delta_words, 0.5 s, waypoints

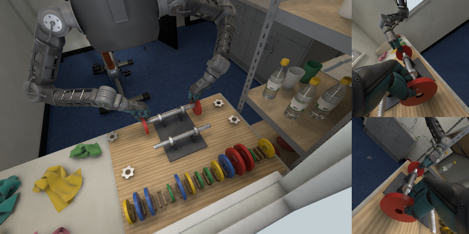R -210 659 540, 12 98 -14, 92 -5 39, 9, tips 16 31 124, 24 55 125, 8 56 125, -11 43 56. L 63 655 658, -4 100 -1, 92 4 40, 9, tips 15 -34 125, 23 -58 126, 7 -58 125, -11 -43 56. Base. Camera 788, -5 77 64, 100 7 0

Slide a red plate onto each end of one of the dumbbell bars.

R right 8 up 2 away 3 tipaway 0 close 9t503529489i497488494m497486491r500500500 L left 5 up 2 near 3 tipaway 0 close 9t504469487i497516494m499513493r500501500 B500500500
